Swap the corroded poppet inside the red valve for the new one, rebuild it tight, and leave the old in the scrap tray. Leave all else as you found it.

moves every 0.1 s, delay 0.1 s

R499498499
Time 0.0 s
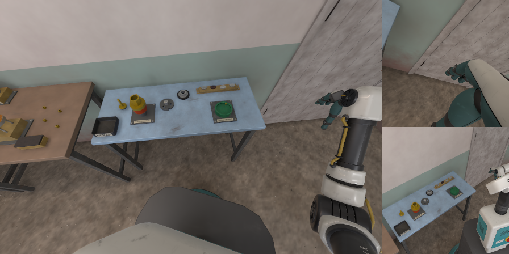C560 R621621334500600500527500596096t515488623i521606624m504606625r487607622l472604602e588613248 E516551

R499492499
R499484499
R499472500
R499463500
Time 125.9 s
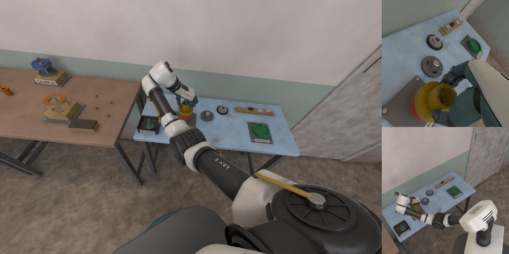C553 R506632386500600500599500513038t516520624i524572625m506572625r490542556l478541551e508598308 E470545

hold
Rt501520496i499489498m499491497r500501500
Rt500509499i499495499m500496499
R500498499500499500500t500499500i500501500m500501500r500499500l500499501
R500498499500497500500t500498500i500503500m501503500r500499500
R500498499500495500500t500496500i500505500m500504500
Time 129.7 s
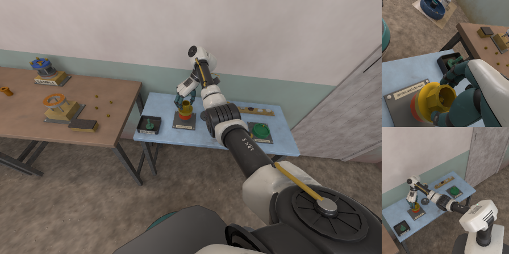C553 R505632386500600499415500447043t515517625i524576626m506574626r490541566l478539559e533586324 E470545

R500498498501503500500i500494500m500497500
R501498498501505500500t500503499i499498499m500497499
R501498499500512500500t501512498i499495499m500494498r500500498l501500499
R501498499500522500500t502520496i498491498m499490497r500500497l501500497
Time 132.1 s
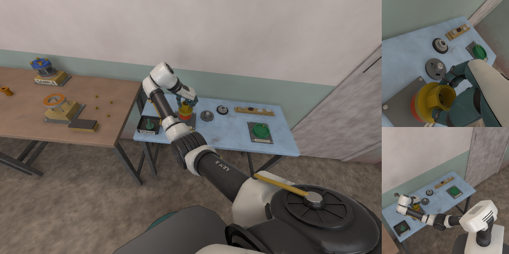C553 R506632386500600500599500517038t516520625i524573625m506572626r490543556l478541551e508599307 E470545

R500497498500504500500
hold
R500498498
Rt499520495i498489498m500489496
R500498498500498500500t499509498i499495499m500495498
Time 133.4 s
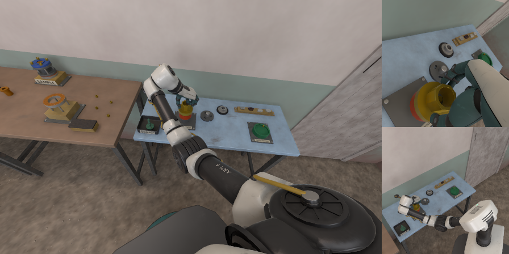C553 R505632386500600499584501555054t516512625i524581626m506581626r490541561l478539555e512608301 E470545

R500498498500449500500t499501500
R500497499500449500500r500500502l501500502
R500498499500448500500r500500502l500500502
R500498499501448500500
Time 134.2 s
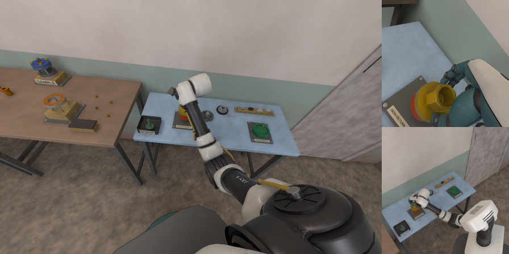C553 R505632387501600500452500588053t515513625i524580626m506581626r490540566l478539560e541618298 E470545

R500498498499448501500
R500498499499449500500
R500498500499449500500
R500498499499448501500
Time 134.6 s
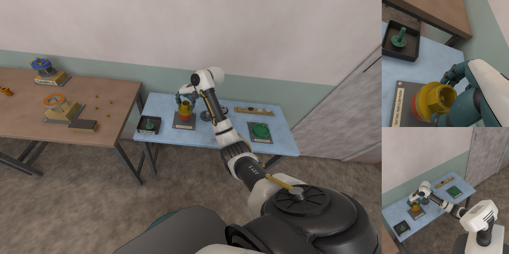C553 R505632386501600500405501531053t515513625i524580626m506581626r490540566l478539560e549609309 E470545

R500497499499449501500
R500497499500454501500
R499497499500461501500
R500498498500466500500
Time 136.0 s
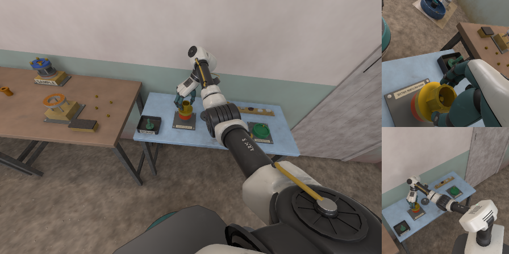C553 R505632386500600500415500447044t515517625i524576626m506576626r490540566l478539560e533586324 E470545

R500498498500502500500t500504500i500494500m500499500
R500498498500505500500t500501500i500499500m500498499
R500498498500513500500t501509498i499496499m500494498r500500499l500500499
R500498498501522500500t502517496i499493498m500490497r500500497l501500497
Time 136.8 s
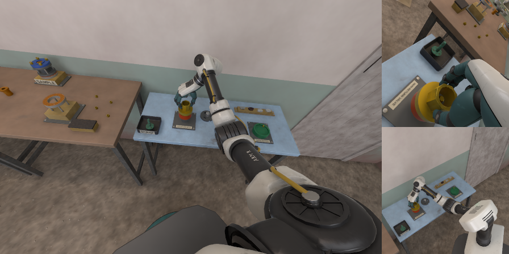C553 R505632386501600500400501499038t514520624i524573625m506573626r490540562l479540556e547604313 E470545

R500498498500551500500i498489498r500500497l500500498
R499498498500551500500r500500497l500500498
R499498498501551500500t504520495l500501498
R499498498501552500500
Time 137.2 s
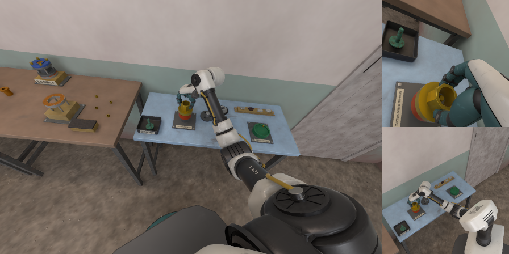C553 R505632386500600499425500566038t514521624i524573625m506573625r490540559l479540553e547616301 E470545

R500498499500552499500r500501498l500501498
R500498499500552499500
R499498499500552499500
R499498499500552499500r499502499l500501499
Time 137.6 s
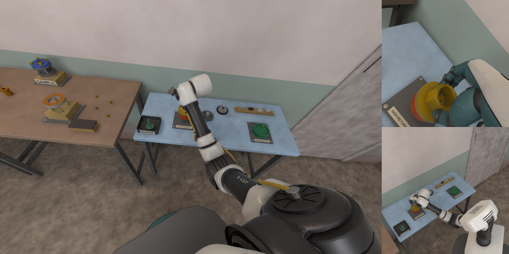C553 R505632386499600500489500599038t515521624i524573626m506573625r491541557l478541551e530620294 E470545

R499498498499553498500
R499498498499552498500
R499498499499551499500
R500498499500551499500
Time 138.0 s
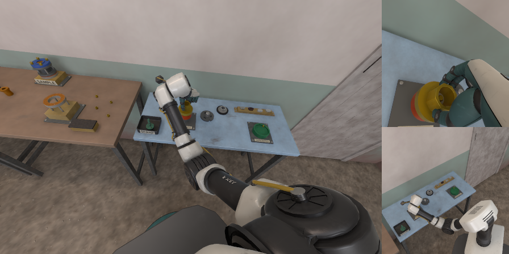C553 R505632386499600500560501580038t515520624i524573626m506573625r490542556l478542551e515613298 E470545

R500498499500551499500
R500498499500551499500
R500497498500536499500
R500497498500516500500
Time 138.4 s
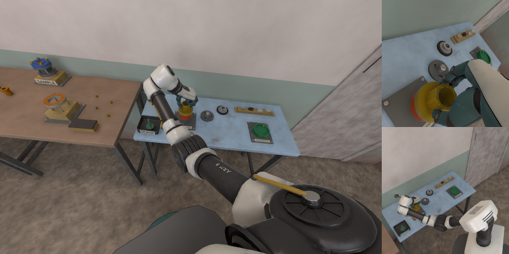C553 R506632386500600500598500520038t515520624i524573626m506573625r490542556l478542551e508599308 E470545

hold
hold
Rt501519496i499490498m500491498
R500497499500499500500t500509499i500496499m500496499
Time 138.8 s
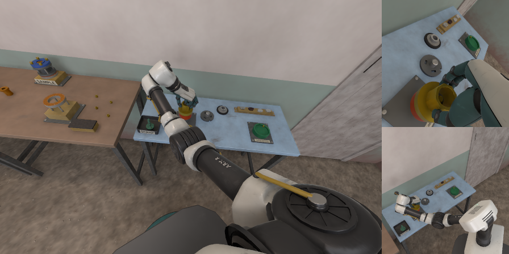C553 R505632386500600500599500514038t516520624i524573626m506572625r490542556l478542551e508598308 E470545

R500497499500497500500t500499500i500501500m500501500
R500497499500494500500t500498500i500503500m500503500
R500498499500488500500t500496500i500505500m500505500
R500498499501480500500t499494500i500507500m500507500r500498502l500499501
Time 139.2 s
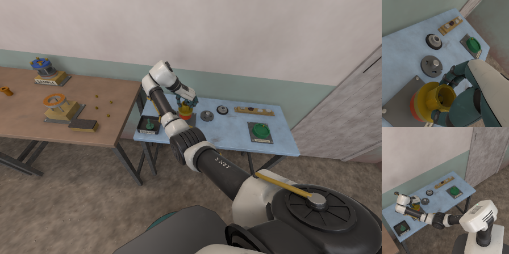C553 R506632386500600499598500520043t516517624i524575626m506575625r490542556l478542551e508600307 E470545

R499499498500467500500t499495500r500498506l501498505
R499499498500455500500t499498500i500502500r500500505l500498504
R500499498500449500500r500500503l500500504
R501498499501449500500r500500502l500499504
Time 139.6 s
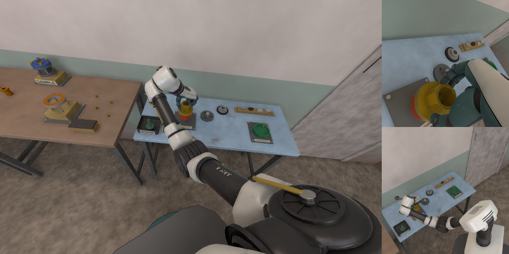C553 R505632386500600499569501573053t515513624i524580626m506581625r490541561l478540555e515612298 E470545

R500498499500448500500m500499500r500500502l501499504
R499498499500448500500r500500502
R499498499500448500500r500500502
R500498499500448500500r500500502
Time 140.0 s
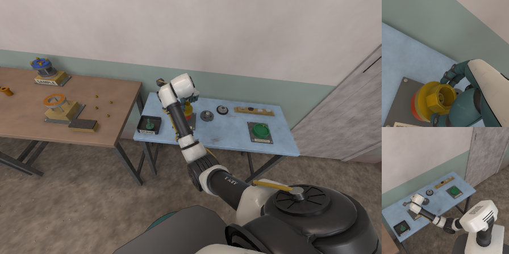C553 R505632387500600499510501600053t515513624i524580626m506580625r490541563l479539559e529619295 E470545

R500498499500449501500r500500502l500500501
R500498498500449501500
R500498498500448501500
R500498499499448500500
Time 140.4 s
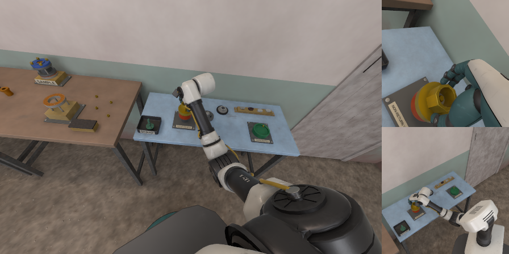C553 R505632386501600500440500580053t515513624i524580626m506580625r490541566l478539560e546616301 E470545

R500498499499448500500
R500498500499448501500
R500498499499449501500
R500497499499449501500
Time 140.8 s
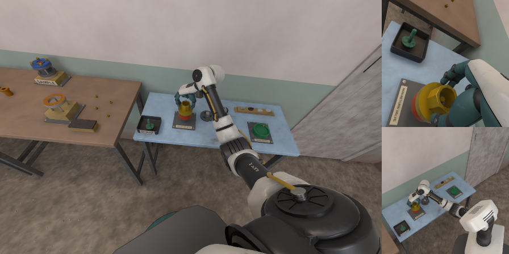C553 R505632386501600500402501517053t515513624i524580626m506580625r490541566l478539560e547604313 E470545

R499497499500455501500
R500497499500462500500
R500498498500468500500
R500497497500479500500
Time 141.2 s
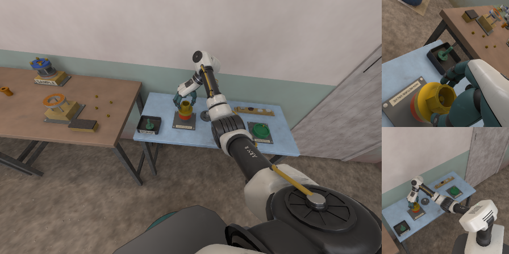C553 R505632386500600499412500453053t515513624i524580626m506580625r490541566l478539560e535589323 E470545

hold
hold
R500498499501500500500
hold
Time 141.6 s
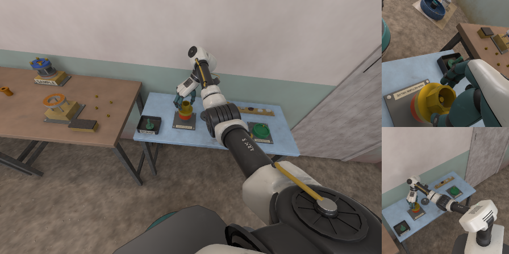C553 R505632386500600500416500446053t515513624i524580626m506580625r490541566l478539560e533586325 E470545

hold
R500498498500501500500t500505500i500495500m500495500
hold
R500498497500502500500t500505500i500495500m500495500
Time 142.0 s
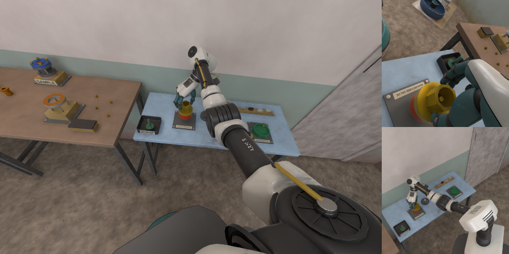C553 R505632386500600500416500446046t515516625i524577626m506576625r490541566l478539560e533586324 E470545

Rt500504500i500494500m500495500
R500498498500502500500t500499500i500494500m500495500
R500498498500504500500t500499500i500497500m500495500
R500498498500513499500t500505499i499497499m500498499
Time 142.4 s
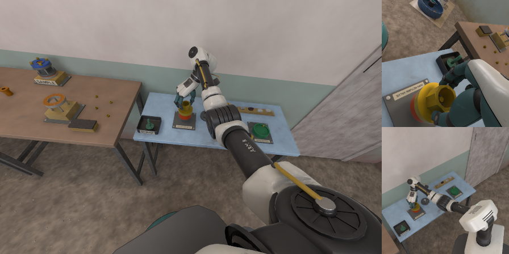C553 R505632386500600499414499450042t515516625i525572626m506572626r490541566l478539560e534588324 E470545

R501498499500523499500t501515498i499494499m500496498r500500498l501501498
R501498499500533500500t502522496i498490498m500491497r500500497
R500498499501541500500t502522495i498488497m500489496l501500497
R500498498501546500500t502521495i498486497m499487496r500500497l501500497
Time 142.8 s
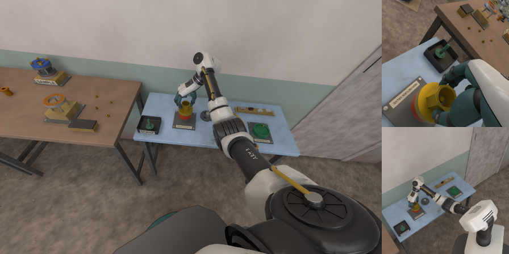C553 R505632386501600500400501491038t515520624i524572626m507572625r490541563l479540558e544601316 E470545

R500498498500549500500r500500497
R500498498500551500500l500500498
R500498499500551500500r500500497l500500498
R500498499500551500500
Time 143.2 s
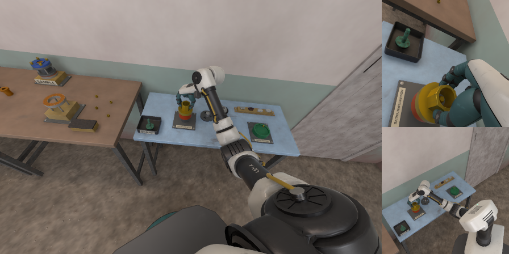C553 R505632386500600499419500559037t514520624i524572626m506572625r490541560l479539555e549613304 E470545

R500498498500551499500r500501497l500501498
R500498498500552499500
R500498498500552499500
R500498498500552499500r500501498l500501498
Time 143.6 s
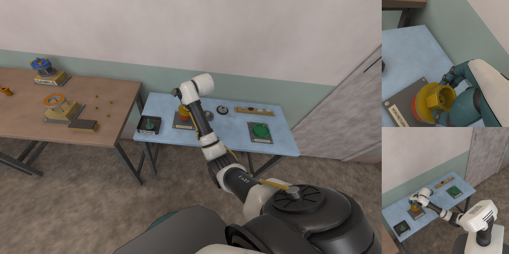C553 R505632386499600500480500598037t514520624i524572626m506572625r490541557l479540553e535620295 E470545

R500498498500552498500
R500498498499551498500
R499498498499551499500
R499498498499552499500
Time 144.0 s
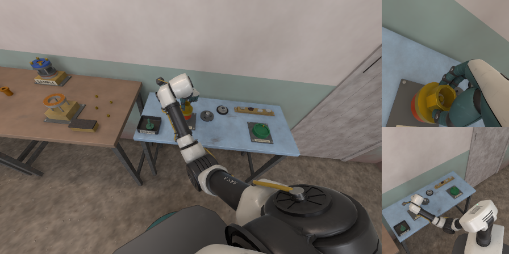C553 R505632387499600500552500586037t515520624i524572626m506572625r490542556l478541551e518615295 E470545

R499498497499552499500
R499498497499552499500
R499498497499551499500
R499498497499537499500
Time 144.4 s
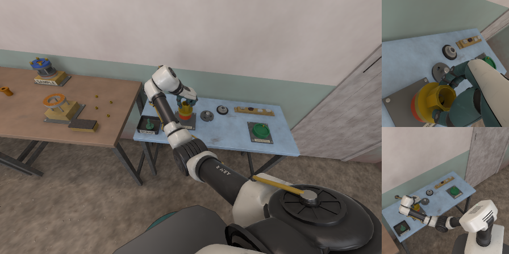C553 R505632387500600500598500521037t515520624i524572626m506572625r490542556l478541551e509602305 E470545

R499498497499517500500
hold
R499498497500500500500
hold
